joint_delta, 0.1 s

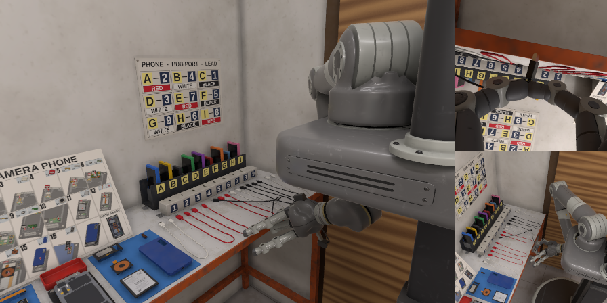R joints 53 92 -5 137 -6 -125 -88, 355 -115 816, 90 -1 -43, -5 99 -12, 0, tips 0 -14 157, 30 127 155, 0 3 158, -30 127 155. Torso joints 889. Base. Camera -108 535 1267, 68 -68 -27, -72 -70 -4

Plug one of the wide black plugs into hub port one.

R465511503475523559502500t500511493i500501499m500484489r500501499 B500500500
